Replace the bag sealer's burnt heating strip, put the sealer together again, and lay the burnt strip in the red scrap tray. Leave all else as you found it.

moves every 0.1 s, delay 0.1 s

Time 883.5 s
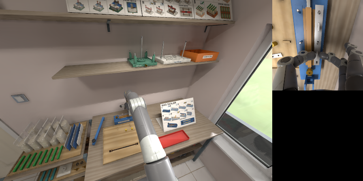C532 R478703445497600503472496596009t500482656i530595677m500514660r470596676e501594355

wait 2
R500498499
R501486497500498500500
R503474494501494500500t500500501i500505497m500501500r500505497
R509477486501484500500t500502500i500516491r500515491
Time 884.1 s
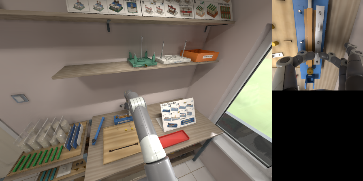C532 R478700444497600503470497595011t500480657i530595677m500514660r470596676e502592354

R514490478500476500500t500502500i500519489m500501500r500517490
R516498475500473500500i500519488m500501500r500516490
R516499474500471500500i500515489r500515489
R516499473500471500500i500510492r500511491
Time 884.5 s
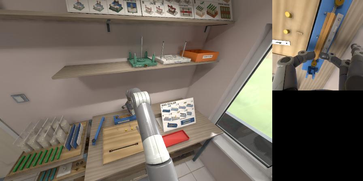C532 R483694436496600503441495581010t500482657i530614666m500515660r470613666e507579349

R516500473500472500500i500506495
R515500474500472500500r500504497
R515499474500472500500
R516499474500472500500
